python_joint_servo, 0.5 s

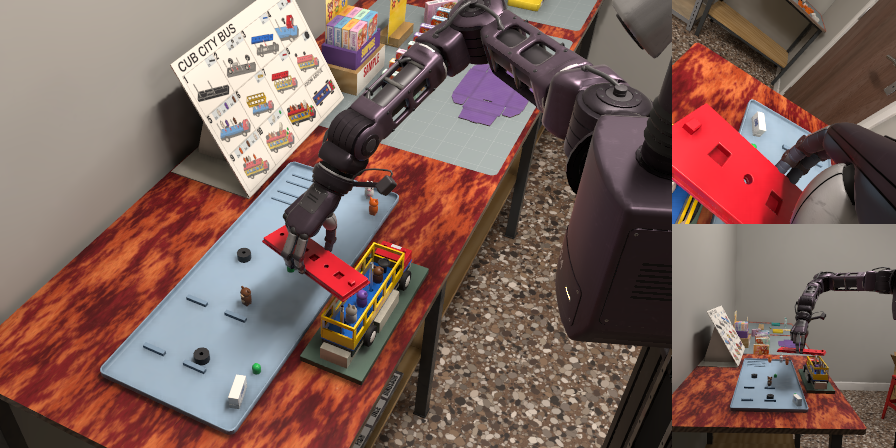R joints 91 67 -114 114 80 -32 1, 452 -194 153, 0 -1 -100, 66 75 -1, 49, tips 12 8 104, 20 69 105, 5 69 105, -8 35 47, -18 35 43. Torso joints 709. Base. Camera 332 675 987, 7 -75 -66, -100 -10 0
arm.servo_j([1.589, 1.164, -1.992, 1.988, 1.390, -0.560, 0.011])
arm.gripper.move(0.049)
arm.move_thumb(0.012, 0.008, 0.104)
arm.move_index(0.020, 0.069, 0.105)
arm.move_middle(0.005, 0.069, 0.105)
arm.move_ring(-0.008, 0.035, 0.047)
arm.move_little(-0.018, 0.035, 0.043)
torso.move(0.709)
base.move(0.000, 0.000, 0.000)

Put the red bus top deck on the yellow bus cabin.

arm.servo_j([1.499, 1.128, -1.858, 1.819, 2.054, -0.866, -1.134])
arm.gripper.move(0.034)
arm.move_thumb(0.014, 0.031, 0.101)
arm.move_index(0.019, 0.057, 0.104)
arm.move_middle(0.005, 0.057, 0.102)
arm.move_ring(-0.008, 0.034, 0.048)
arm.move_little(-0.018, 0.035, 0.042)
